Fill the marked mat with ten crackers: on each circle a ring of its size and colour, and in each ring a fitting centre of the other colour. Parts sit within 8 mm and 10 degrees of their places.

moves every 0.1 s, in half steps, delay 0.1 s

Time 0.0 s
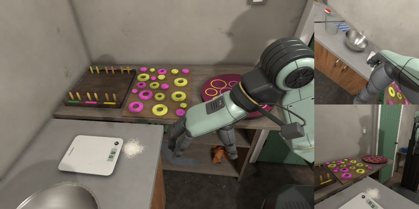C541 R519602320500600500401500510115t519487648i527625649m505626650r484626645e598615326

hold
B503500503
B512500511
B524500523
R493504497 B535501533
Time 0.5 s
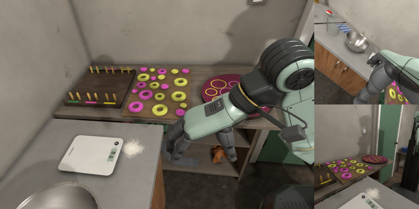C541 R516602316500600500400500508115t519487648i527625649m505626650r484626645e596615325

R492506496 B544502541
B550502546
B553502549
B554503551
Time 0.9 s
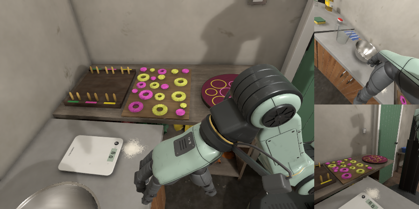C541 R499603293500600500400500495115t519487648i527625649m505626650r484626645e579615313

B552503550
B548502543
B541502536
B531501529
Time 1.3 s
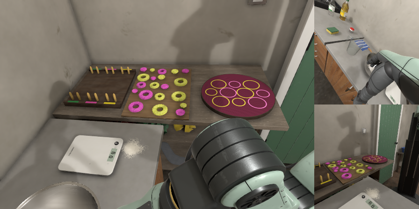C541 R484603265500600500402500480115t519487648i527625649m505626650r484626645e560615296

B520501518
R503496505 B510500507
R503496505 B506500496
B511500486
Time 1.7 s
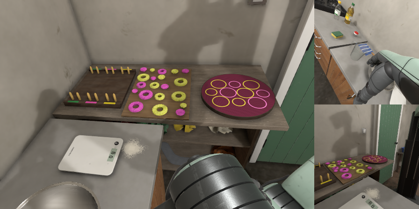C541 R479603256500600500403500476115t519487648i527625649m505626650r484626645e553615289

B521500475
R493506500 B530499464
R491506501 B537499454
B543498448
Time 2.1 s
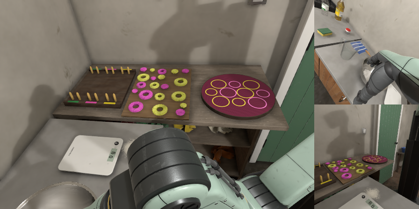C541 R464603268500600500401500484115t519487648i527625649m505626650r484626645e542615294

R501498504 B548498442
B550497439
B551497438
B550497440
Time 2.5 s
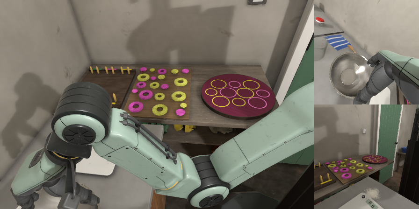C541 R435602299500600500400500502115t519487648i527625649m505626650r484626645e517615309

B547497444
B543498449
B538498457
B530499465
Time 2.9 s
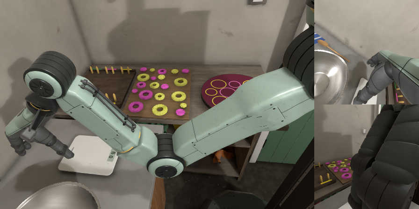C541 R413603331500600500402500519115t519487648i527625649m505626650r484626645e495615328

B521499475
R504496495 B512499486
R505496494
hold
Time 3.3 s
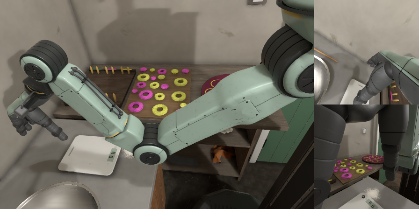C541 R405603344500600500403500525115t519487648i527625649m505626650r484626645e485615338

hold
hold
hold
B500500500
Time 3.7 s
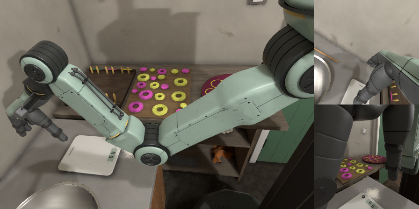C541 R406603344500600500403500525115t519487648i527625649m505626650r484626645e485615338

Ri498500500m500485500r500494501
Ri495500500m500453488r500468498
Ri494500499m502433460r501430472
Ri494500499m503446443r502431442
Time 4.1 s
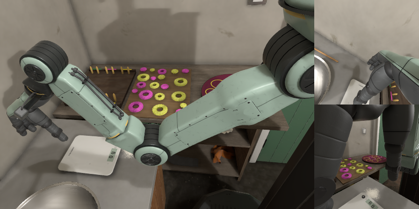C541 R406602343500600500403500525103t519487648i524625649m505592644r483604646e485615338

Rm503475454r506461442
Rr503490465
Rm500499494r500501488
Rr500500494
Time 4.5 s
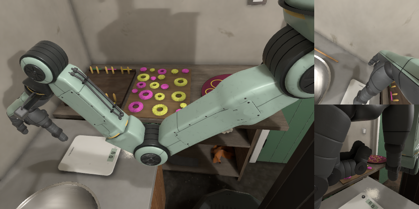C541 R406602343500600500403500525083t520487648i519625648m508553591r487548584e485615338

hold
R500496500
R500482500e500484500
R500466500e500466500
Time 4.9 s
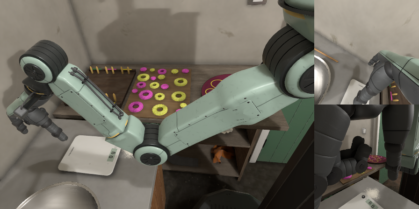C541 R406602344500600500403500525083t520487647i519625648m508552590r487549580e485615338

R500454500e498456501
R502450499e496454501
R500454500e497456500
R500460500e500460500
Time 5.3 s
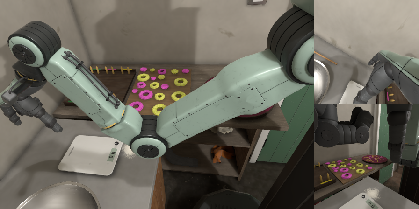C541 R406591343500600500403500525083t520487647i519625648m508552590r487548580e485606338

R500460500e500460500
R500464500e503462500
R500474500e507470500
hold
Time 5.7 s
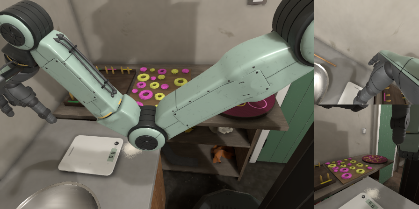C541 R406583343500600500403500525083t520487647i519625648m508552590r487548580e485597338

hold
hold
hold
hold
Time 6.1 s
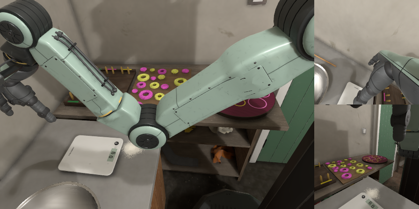C541 R406583343500600500403500525083t520487647i519625648m508552590r487548580e485596338

hold
hold
hold
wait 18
R504504509500502500500t500503501i500491502
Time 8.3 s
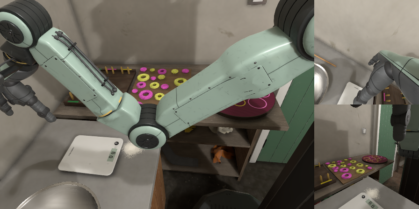C541 R406583343500600500403500525083t520487647i519625648m508552590r487548580e485596338

R509508523500504500500t500506501i500487502
R516514540500508500500t500509501i500485501
R524522554500510500500t500511500i500488500
R535528571500514500500t500511500i500490500
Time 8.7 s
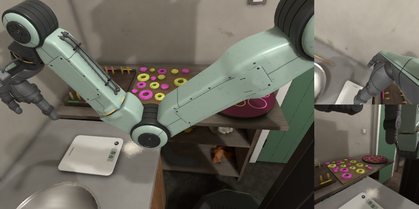C541 R408584348500600500404500529070t520493649i519612650m508552590r487548580e487597340

R544532579500516500500t500511500i500490494
R549534583500518500500t500510500i501489488
R552534581500518500500t500510497i500495492
R555534578500518497500t500510490i501497492
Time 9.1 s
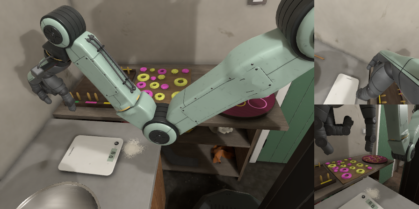C541 R417591365499600500408499540049t520507649i520596644m508552590r487548580e495605348

R558534579500518497500t501509489i500500499
R560534575502518499500t501505500i501495498m500500498r500500499
R562534574502518499500t499497504i500499498m500500499r499500500
R565532572502518499500t500500497r500500501
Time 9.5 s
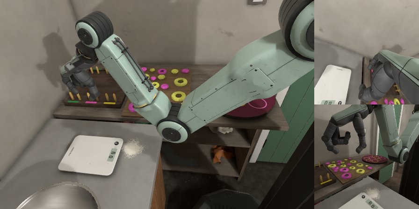C541 R430599383500600500415500552036t521518640i520594638m508552590r487548579e505612354

R568532572500520500500t499502495i500501501r500500501
R567532570500520500500t500508495i501495500m500500498r500500497
R568532569502518499500t500501496i500500499m500500501r500500499
R570532568500518497500t500500499i500499499m500500501
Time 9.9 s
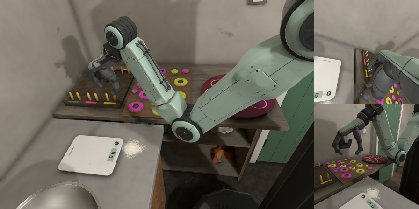C541 R445606399499600499423500564033t520520639i521592637m508552588r487549579e517618359

R570530568500518497500t500503499i500497499m500500498r500500499
R570528568502518499500t500499498i500502500m500500501r500500501
R570530568502520499500t500501499i500499499m500500499r500500501
R571530570502520499500t501497497i500504499m500500502
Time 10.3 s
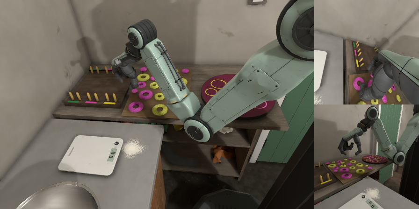C541 R461613414500600499433500574029t520522637i521589636m508552588r487548578e528622362

R570530571502518499500
R567530570500518500500i500502500
R566528569500518500500
R558524562502516499500
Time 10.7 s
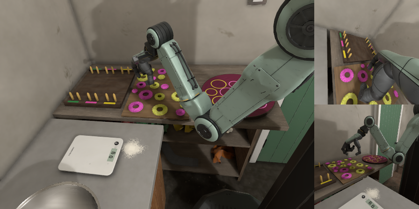C541 R476620430500600499444501583034t521520634i521593635m508552589r487548579e537624364

R547520553502514499500
R532514539502512499500
R520508525502508499500
R509504513
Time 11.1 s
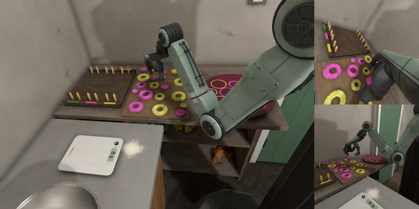C541 R487624442500600499454501589034t521520634i521593635m508552589r487548579e542625366

hold
hold
hold
R500508500
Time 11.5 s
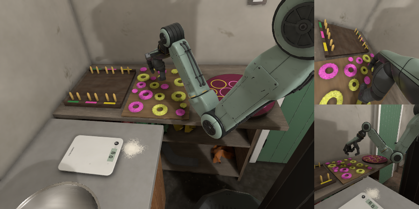C541 R488625444500600500455500589034t521520634i521593635m508552589r487548579e542625366

R501520502
R502534503
R502546503
R505562504
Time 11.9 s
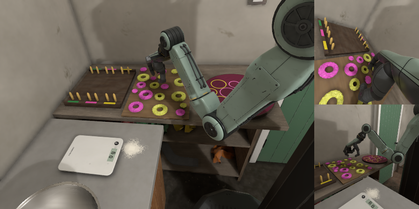C541 R488629444500600500455500589034t521520634i521593635m508552589r487548579e544626364

R505570507
R503564505
R504550502
R503534500
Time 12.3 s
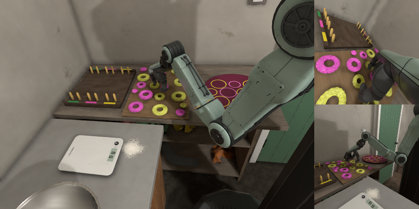C541 R489643445500600499455501589034t521520634i521593635m508552589r487548579e548628358

R501520502
hold
hold
hold
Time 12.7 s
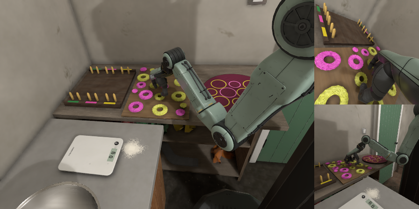C541 R490648445500600500455500589034t521520634i521593635m508552589r487548579e549629356

R502510499
R502522499502500499500
R502528499
R500526500
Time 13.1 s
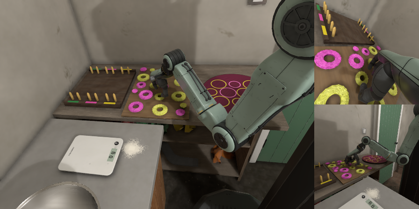C541 R490651445500600500455500589034t521520634i521593635m508552589r487548579e550630355

R500524500
R500518500
R500512500
R500506500
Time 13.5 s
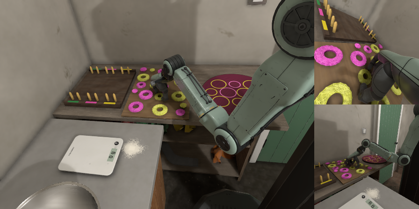C541 R490656445501600500455500589034t521520634i521593635m508552589r487548579e551630353

R500504500
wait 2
Rt500502497i500499497
Rt501506495i501495495
Rt501509496i501492496
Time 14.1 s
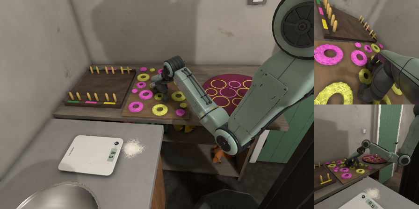C541 R490657445500600500455500589033t521520633i521592634m508552589r487548579e551630353

Rt501510497i502491498
Rt500499502i500500501m500500499
Rt499501502i500498500m500500497r500500497
R500502500i500497499m500500496r500500496
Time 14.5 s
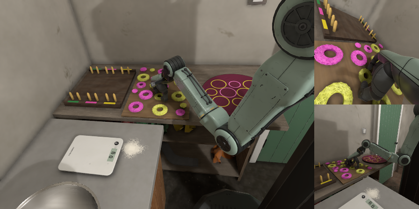C541 R490657445500600501455500589027t522524630i522589632m508552589r487548579e551630353

Rt500502500i500498499m500500496
Rm500500496r500500497
Rm500500496r500501497
Rt500502499
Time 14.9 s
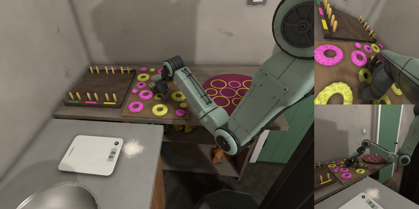C541 R490657445500600500455500589028t521524631i522589631m508552584r487549575e551630353

R500500500r500501498
R500494500
R503482500
R510464500i500497499m500500499r500500499
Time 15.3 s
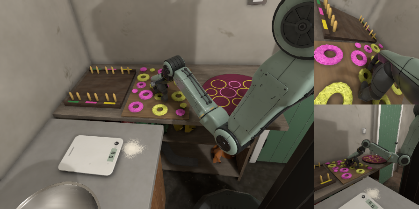C541 R490656445501600500455500589027t521524630i522589631m508552582r486550572e551630353

R522452499t500503499m500501498r500501498
R549454500i501496498m500501497
R576462500t501505497i501494498m500501497r500501497
R595474499m500500497
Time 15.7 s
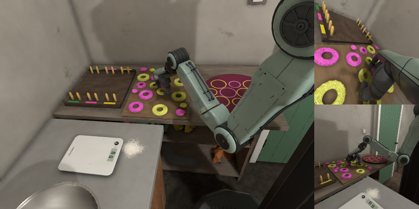C541 R496647445500600501455499589028t521524630i522588631m508553580r486551571e552630354

R602486499t501508497i501493498r500501498
R605498500m500500498
R605500500t500507498
R605502500
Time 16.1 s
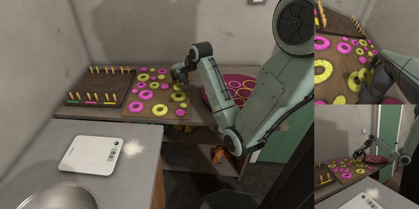C541 R518644445500600501455499589028t522524629i522588631m508553577r486552568e559631350

R603502501
R600504500
R596508501
R580514500
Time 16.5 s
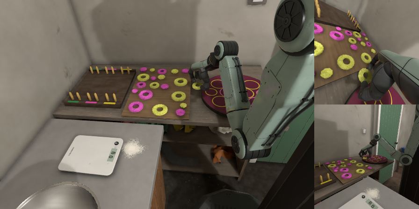C541 R541644445500600501455499589028t522524629i522588631m508554576r486552568e564632347

R558520499
R532520500
R513514501
R503506500
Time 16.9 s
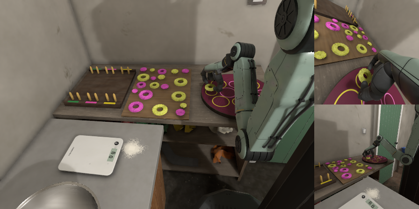C541 R554648445500600500455499589028t522524629i522588631m508554576r486552568e566632345

R500502500
hold
hold
R501502502
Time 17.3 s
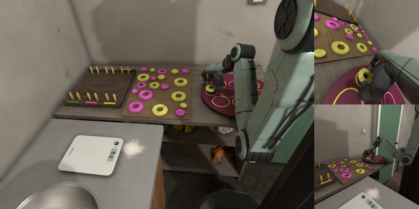C541 R555649445500600500455500589028t522524629i522588631m508554576r486552568e566632345

R505506504498502501500
R505512504
R501520502
R500520500
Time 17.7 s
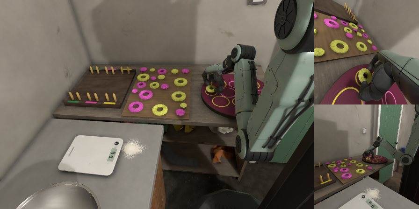C541 R555651446500600500456500590028t522524629i522588631m508554576r486552568e566632345

R499514498
R500510500
R500506500
hold
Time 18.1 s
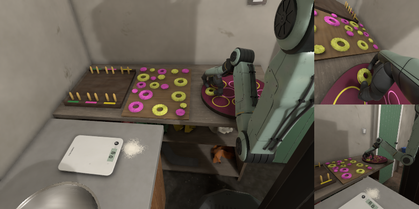C541 R555654446500600500456500590028t522524629i522588631m508554576r486552568e565632343

hold
Rt500504499i500496499
Rt501500500i500499500
Rt500499500i500501500
hold
R500502500t499498500i500502500
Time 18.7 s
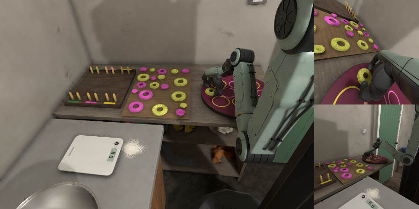C541 R555654446500600500456500590029t523523629i522589631m508554576r486552568e565632343

Ri499502501
Rt498496503i499504505
hold
Rt499498503m500499506r500498505
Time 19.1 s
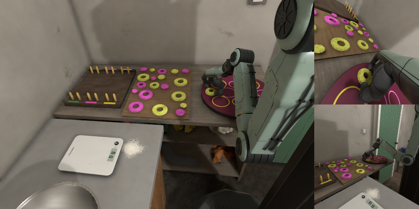C541 R555654446500600500456500590034t521520631i521593634m508554576r486552568e565633343

Rt500500502m500499508r500497507
R500494500r500498506
R500484500t500500501
R490472502500498500500m500500503r500500502
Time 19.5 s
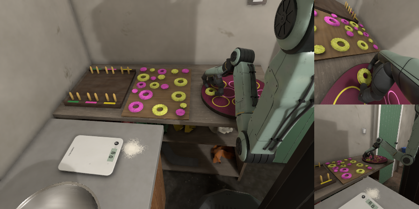C541 R555653445500600500456500590035t521519634i521593636m508552584r486549575e565632343

R473462510m500500504r500499503
R447462518500496500500m500500504r500499504
R418474526500494500500m500500503
R401486530500494500500m500500502
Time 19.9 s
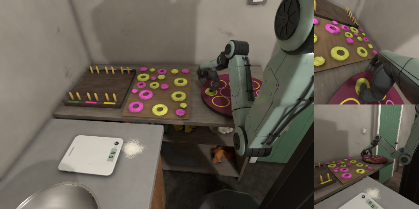C541 R547646448500600500453500588035t521519634i521593636m508552588r487548578e565632349

R397492531500494500500
R397498531501494502500r500500501
R397500531501494502500
R397500534501496502500
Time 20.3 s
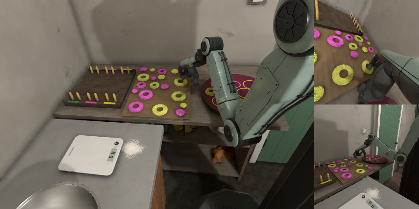C541 R524644455501600500449501586035t521519634i521593636m508552589r487548580e560630358

R397500534501496502500
R395500532501494502500
R397500531501494502500
R398500533501494502500
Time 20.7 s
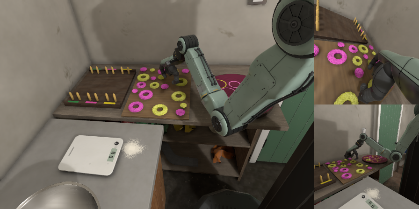C541 R498644464501600499446501584035t521519634i521593636m508552589r487548580e548624371

R398500533502494503500
R398504533502494503500
R398510533
R410518529503496500500
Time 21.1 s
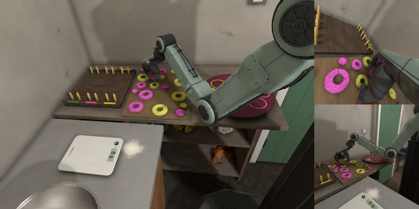C541 R478645470500600499443501582035t521519634i521593636m508552589r487548580e540619378

R433528523503496500500
R459532514502496503500
R483526507
R498516501
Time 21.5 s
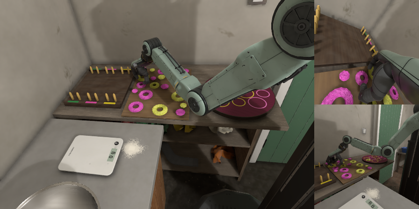C541 R464651474501600499440501580035t521519634i521593636m508552589r487548580e532614383

R502508499
hold
hold
hold
